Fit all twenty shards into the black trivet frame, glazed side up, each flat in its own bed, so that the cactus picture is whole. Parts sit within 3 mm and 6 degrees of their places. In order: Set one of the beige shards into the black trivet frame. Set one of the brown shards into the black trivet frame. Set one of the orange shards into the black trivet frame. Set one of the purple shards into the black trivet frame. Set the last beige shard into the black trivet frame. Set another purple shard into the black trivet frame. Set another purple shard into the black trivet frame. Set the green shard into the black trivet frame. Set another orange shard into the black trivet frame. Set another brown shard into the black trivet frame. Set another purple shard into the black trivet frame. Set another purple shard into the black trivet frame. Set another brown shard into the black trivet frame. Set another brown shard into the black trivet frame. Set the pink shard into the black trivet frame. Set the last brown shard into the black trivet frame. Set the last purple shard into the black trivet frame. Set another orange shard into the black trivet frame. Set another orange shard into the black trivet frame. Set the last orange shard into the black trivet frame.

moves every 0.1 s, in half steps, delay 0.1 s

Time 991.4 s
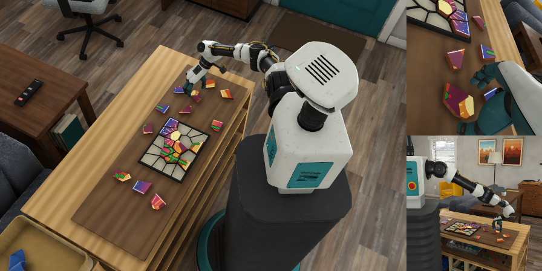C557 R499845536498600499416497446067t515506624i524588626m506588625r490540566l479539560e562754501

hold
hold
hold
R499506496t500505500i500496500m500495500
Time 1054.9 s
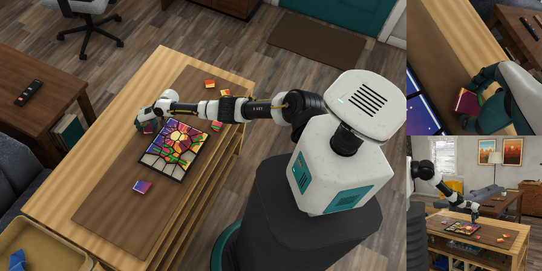C557 R443851485498600500400498500042t515517624i524575626m506573626r490540566l479539559e531770449

Rt500499500i500494500m500499499
Ri500494500
Ri500494500
Rt500505499i500499499m500497499
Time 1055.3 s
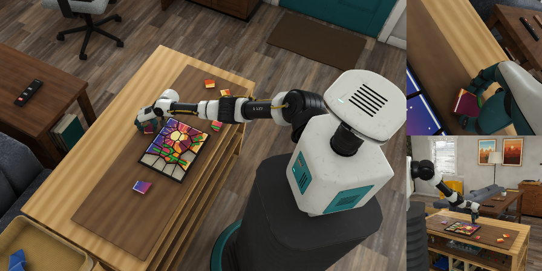C557 R443851485498600500400498500037t515516624i524567626m506571625r490540566l479539559e531770449

Rt500511499i499498499m500495499r500500498l500500499
Rt501515498i499496499m500494499r500500497l500500497
Rt501513498i499495499
Ri499493498m500493498r500500497l501500497
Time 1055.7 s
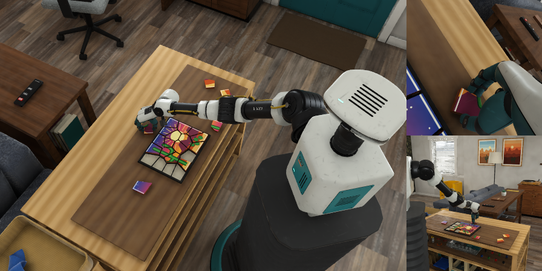C557 R443851485498600500400498500034t516519624i524568626m506570625r490540564l479539557e531770449

Rr500500497
R502490498t500512498l501501498
R502482498r500500497l500500498
R505466497
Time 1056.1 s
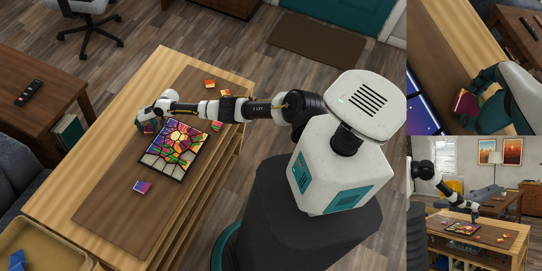C557 R443850485498600500400498500034t516519624i523567625m506569625r490540561l479540555e531770449

R505448493500502500500i500494499r500501497l500500498
R511442482500506500500
R523448461500512500500
R536466433498518500500r499501499l500501499
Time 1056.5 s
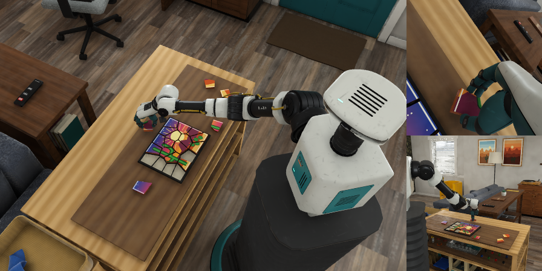C557 R444842483498600501400498502034t516519624i524567626m506569625r491541558l479539553e541773454

R546484410498526500500
R554494396500532500500
R557498388500534500500r500501499l500501499
R556500386498534500500
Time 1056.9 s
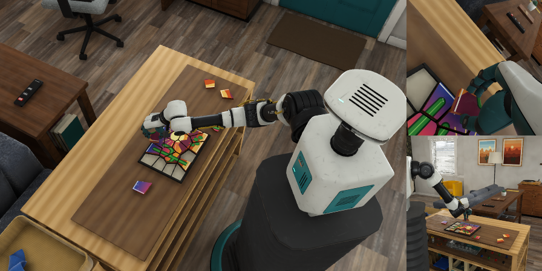C557 R453838466498600501402498520034t516519624i524567626m506569625r490542557l479540552e557781453

R556502386498534498500
R552508395498532498500
R544520410500526498500
R531526434500518498500
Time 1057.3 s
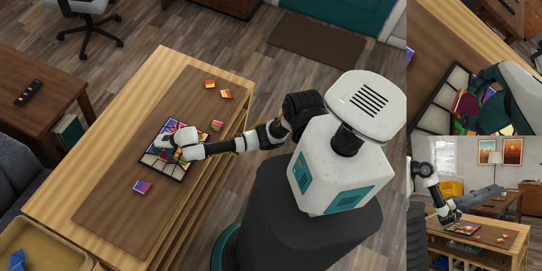C557 R466839441498600501411498546034t516519624i524567626m507569625r490542556l478541551e569791435

R518524463500510498500
R507514483
hold
R501498496498500500500
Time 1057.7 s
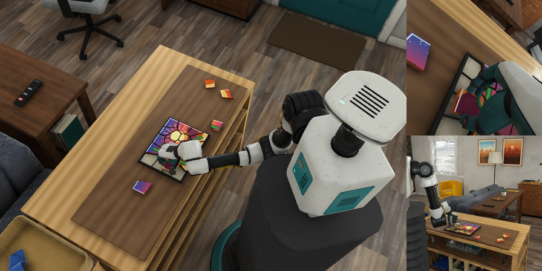C557 R469843434499600501414498551034t516519624i524567626m507569625r490542556l478541551e572795424

hold
hold
R500500498502500500500
R500504500
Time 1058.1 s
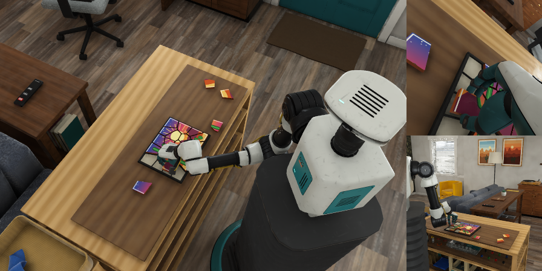C557 R469844434499600500414499551034t516519624i524567626m507569625r490542556l478541551e572795424

R500510500502502500500
R500514498
R501516496
R500516498
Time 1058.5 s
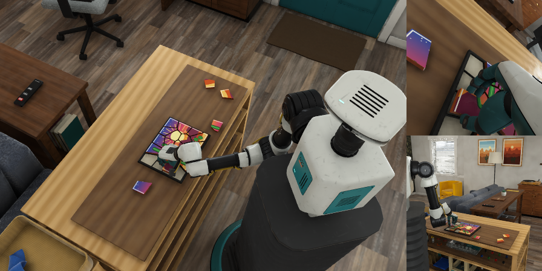C557 R469847434499600501415498552034t516519624i524567626m507569625r490542556l478541551e571795423

R500510500t501513498
R500506500
hold
hold
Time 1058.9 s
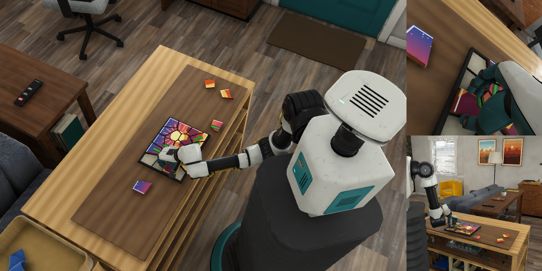C557 R469849434499600502415498552034t516519624i524567626m507569625r490542556l478541551e571795422

hold
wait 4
R500498500t501506499i499497499m500497499
Rt499500500i500499500m500499500
Rt500498500i500502500m500502500
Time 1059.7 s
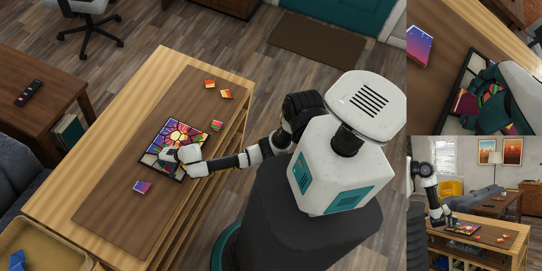C557 R469849434499600502415498552035t516518624i524567626m507569625r490542556l478541551e571795422

R500496498t500496500i500504500m500505500
R500488498t500491500i500516500m500512500r500499502l500499501
R500478498t500480500i500525500m500523500r500497503l501497503
R499464496t500485500i500521500r500499506l501498505
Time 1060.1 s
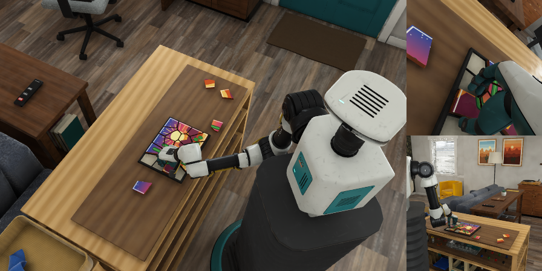C557 R469848434499600501415498552052t516511625i524578626m507578625r490542557l478541552e571795423

R495454493r500499504
R481458483t500499500r500500503
R464472472r500500502l500500502
R445484456r500500502
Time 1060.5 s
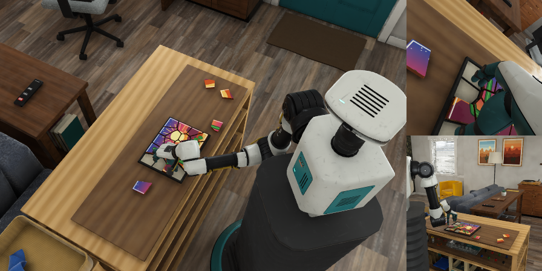C557 R466840432498600501415498552080t515499625i524594626m507594625r490540562l479539556e570795422

R432494444r500500502l500500502
R425498439r500500502
R425500439r500500502l500500502
R434508446
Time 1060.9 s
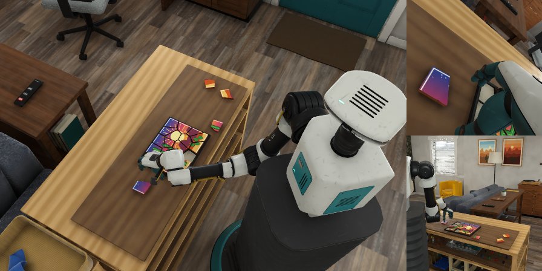C557 R454840422499600502415498552080t515499625i524594626m507594625r490540564l479539558e556793411

R450518457
R470520473
R486512486
R497504493498500502500
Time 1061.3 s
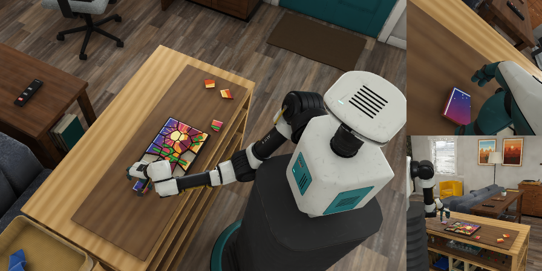C557 R442844413499600502415499552080t515499625i524594626m507594625r490540566l478539559e544789403

hold
hold
R502498498
hold
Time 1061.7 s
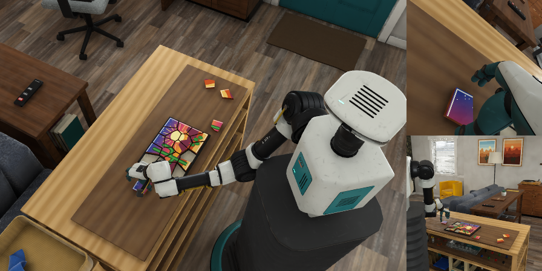C557 R442844412499600501415499552080t515499625i524594626m507594625r490540566l478539559e543789403

R502502498t500503499i500497499m500495500
R502512498
R502522500t499504500i500496500m500495500
R500524500t499506500i500494500m500495500
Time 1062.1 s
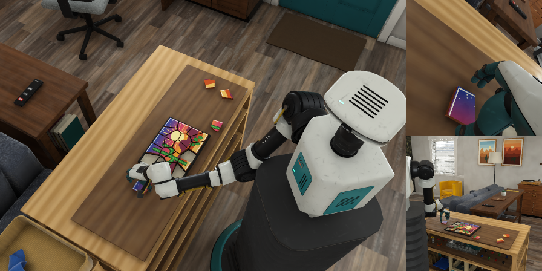C557 R442846412499600501415499552073t516502624i524591625m507590625r490540566l478539559e543789403

R502520500t500506500i500494500m500495500
R502514498t500505500i500495500m500495500
R502506498t500505500i500494500m500495500
Rt500505500i500494500m500495500
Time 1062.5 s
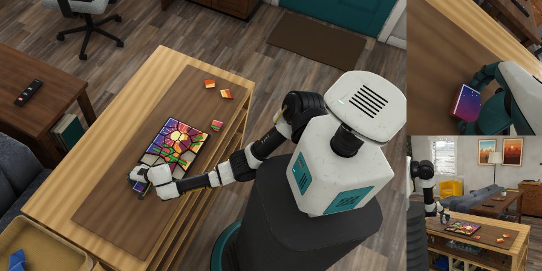C557 R442851412499600501415499552062t515508624i524585625m507585625r490540566l478539559e542788403

Rt500505500i500495500m500495500
Rt500499500i500495500m499500500
Rt500501500i500499500m500499500
R502498498t500506500i500498500m500498500r500500499l501500499
Rt501512499i499497499m500495499r500500497l501500497
Rt501514499i499496500m500495499
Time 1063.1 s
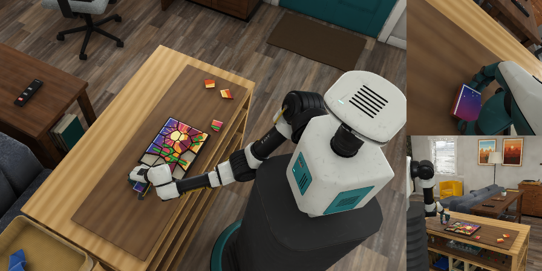C557 R441851412499600501415498552056t515509624i524579625m506581625r490540566l478539559e542788403

Rt501512499i499495500m500495499r500500497l501500497
Rt500513499i500494500m500493499r500500497l501501497
hold
R502492498r500500497l500500498
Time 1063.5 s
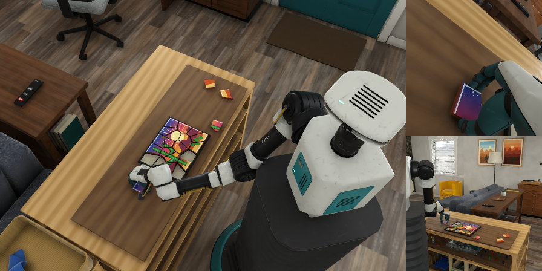C557 R442851412499600501415498552053t515511624i523579625m506581625r490540562l479539556e542788403

R502484498l500500498
R502468500r500501497
R501448504
R505442521l500501499
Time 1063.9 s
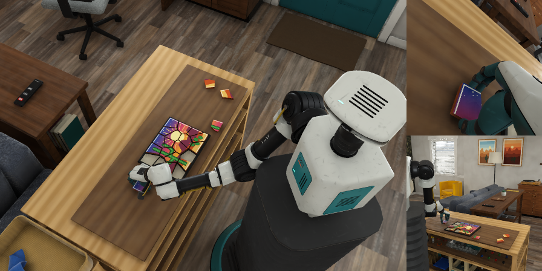C557 R442848412499600501415499552053t515511624i524579625m506580625r490540559l479540553e543788403

R508448546
R515468578500502500500r499501499l500501499
R521486605500504500500
R522502613500504498500
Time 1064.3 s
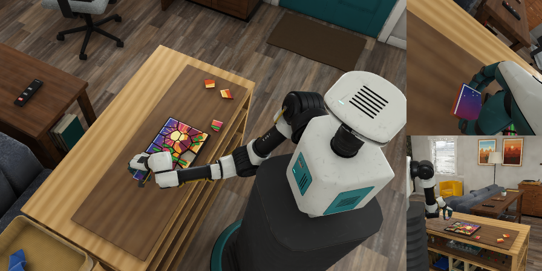C557 R443839422498600501415498553053t515511624i524579625m506580625r490541557l479541552e545790410

R519516603t501513499r500501499l500501499
R514522573500502500500
R509518540
R506508515
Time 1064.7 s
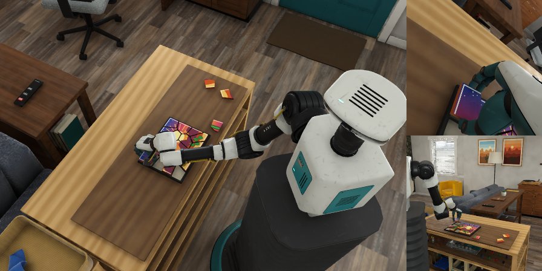C557 R447842444499600500416499554053t515511624i524579625m506580625r490542556l478542551e548789425

R503502505
hold
hold
hold
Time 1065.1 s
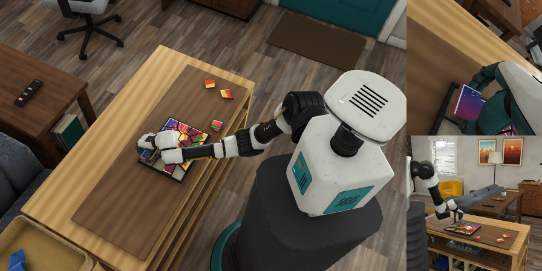C557 R447844446499600500416499555053t515511624i524579625m506580625r490542556l478542551e549789427

R500498498
R500502498500502500500
R500506498
R502512498500502502500
R502514498
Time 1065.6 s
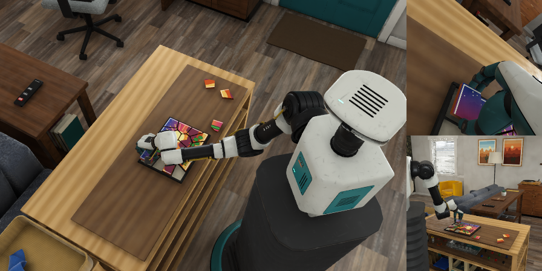C557 R447845446499600500417499555053t515511624i524579625m506580625r490542556l478542551e548789426

R502514498
R502508498
R502504498
hold
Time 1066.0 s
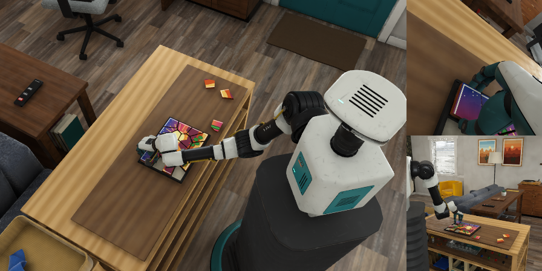C557 R447849446498600500417499556053t515511624i524579625m506580625r490542556l478542551e548789426

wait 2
Rt501506500i500497500m500497500
R502496498500498500500t500501500i500499500m500499500
Rt500498500i500502500m500502500
R502496500500500500500t500496500i500504500m500504500
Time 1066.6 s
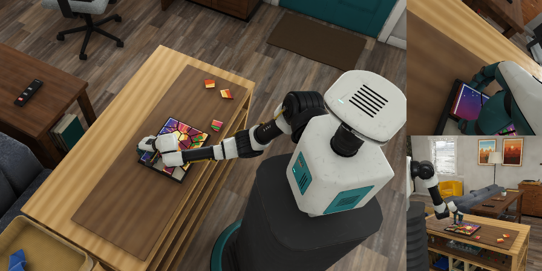C557 R447849446498600500417499556054t515511624i524579626m507581626r490542556l478542551e548789426

R500488500t500493500i500510500m500508500r500499502l500499501
R500478498t500494500i500508500r500497503l501497503
R504464499500502500500t500498500m500504500r500499506l501498505
R509454506500506500500r500499504
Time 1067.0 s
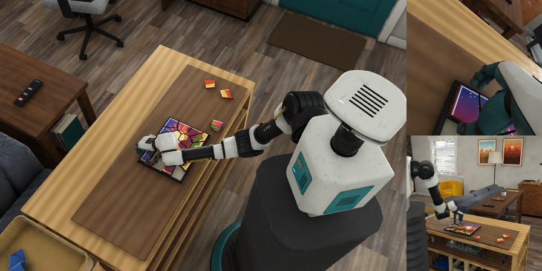C557 R447848446498600500417499555066t515505624i524586626m507587626r490542557l478541551e548789426

R523458520500514500500r500500503l500500502
R540470537500526500500r500500502l500500503
R563486561500542500500r500500502
R578494578500554500500r500500502l500500503
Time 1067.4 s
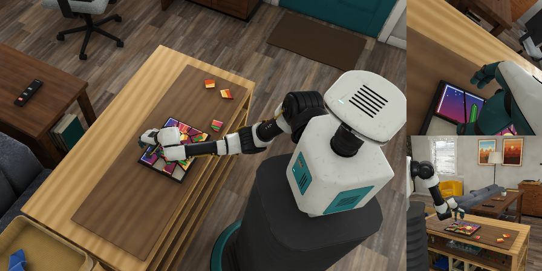C557 R452840451498600500423499564069t515505624i524589626m507589626r490540562l478539556e553789431

R587498586500560498500r500500502
R589496588500562498500r500500502
R589496588502562498500
R590498590502564498500r500500501
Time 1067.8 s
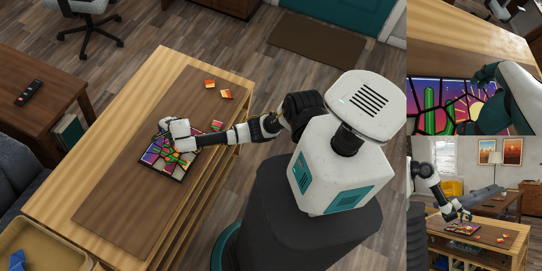C557 R470839469499600501457499590069t515505624i524589626m507589626r490540565l478539559e562788442

R592498591500564498500
R590496590500564500500
R588496590500562500500
R590498590500564498500
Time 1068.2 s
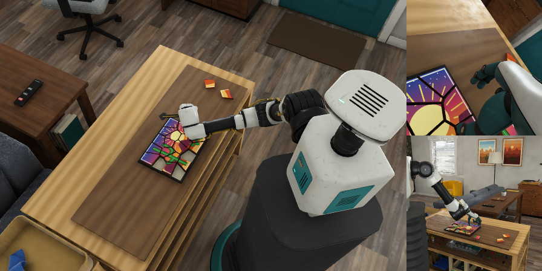C557 R489839488499600502502498600069t515505624i524589626m507589626r490540566l478539559e570781457

R589498588500562498500
R590496590500564498500
R588494590500562498500
R590496590500562498500
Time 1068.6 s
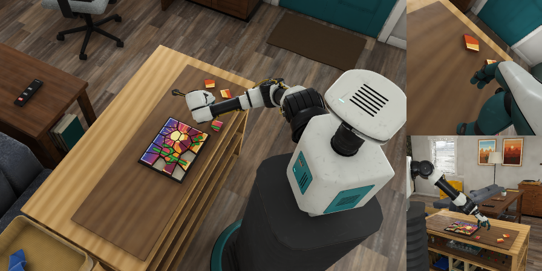C557 R508840508500600502546499589069t515505624i524589626m507589626r490540566l478539559e573768471

R589496588500562498500
R587498588500562498500
R575506575500554500500
R559516557500542500500
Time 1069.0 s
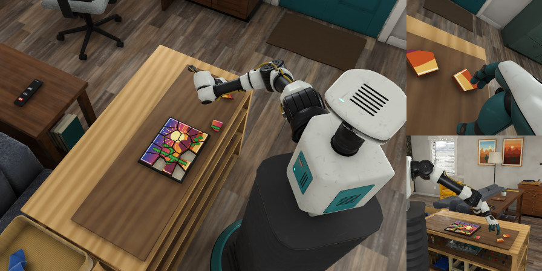C557 R527840528501600502581498558069t515505624i524589626m507589626r490540566l478539559e572756480

R539518535500526498500
R520512514500512498500
R508504501
hold
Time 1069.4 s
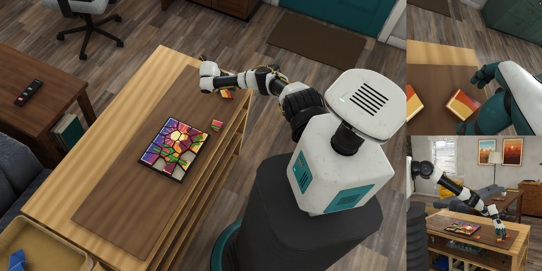C557 R536844537502600501592498540069t515505624i524589626m507589626r490540566l478539559e567760477

R499496494500500500500
hold
hold
hold
